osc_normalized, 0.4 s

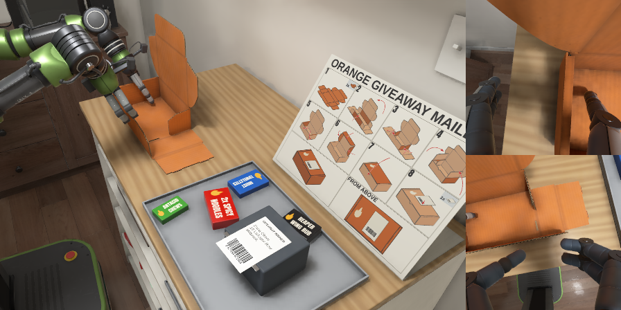R 444 -112 118, 38 -1 -92, -1 -100 0, 48, tips 0 -33 129, 12 32 131, -12 33 130. L 535 163 39, 38 17 -91, 10 -98 -15, 126, tips 0 75 146, 12 -74 147, -12 -74 146. Base. Camera 331 -964 624, 34 71 -62, 90 -43 1

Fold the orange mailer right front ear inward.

[-0.119, -0.038, -0.098, -0.005, 0.036, 0.012, 0.23, 0.000, 0.000, 0.000, 0.000, 0.000, 0.000, 0.000, 0.000, 0.000, -0.001, -0.001, -0.015, 0.000, 0.000, 0.000, -1.00, 0.000, 0.000, 0.000, 0.000, 0.000, 0.000, 0.000, 0.000, 0.000, 0.000, 0.000, 0.000]
